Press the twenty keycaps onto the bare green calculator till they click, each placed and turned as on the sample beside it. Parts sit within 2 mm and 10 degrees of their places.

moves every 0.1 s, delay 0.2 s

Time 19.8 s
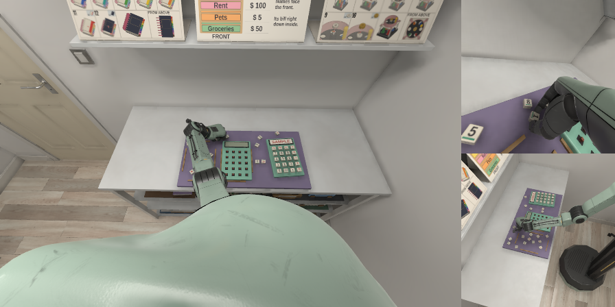C558 R479718414500599516585492551008t519537649i521575651m508552590r486548579e482640308

R501497500t502515496
R500490500t502515496m500500496r500500496
R500479500t501510498i501492498m500500496r500500497
R500472499500499500500t501506499i501496499m500500496r500500497
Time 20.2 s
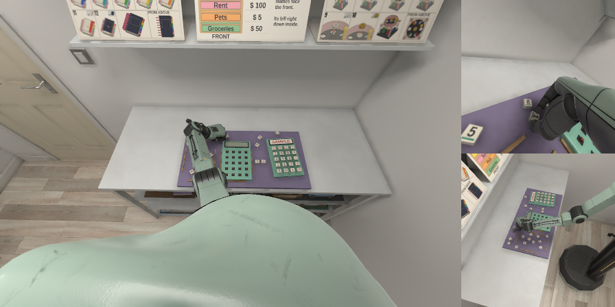C558 R479718414500599516585492551006t519538648i521573650m508552586r486548576e482640307

R501475499500492500500t501507498i501495498m500500496r500501497
R501483499500485500500t501509498i501493498m500500496r500501497
R502492497500482500500t501510497i501491497m500500496r500501497
R502496496500482500500t501511497i501489497m500500497r500501497
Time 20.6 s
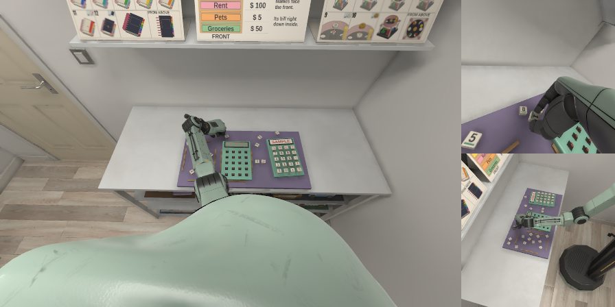C558 R479707414499599517583492556007t519537649i521574650m508552582r486549572e484644303

R503498494500482500500t502512496i502487496m500501497
R503499492501481500500t502514496i502486496r500501498
R503499490501481500500m500502498r500502499
R504498489500482500500
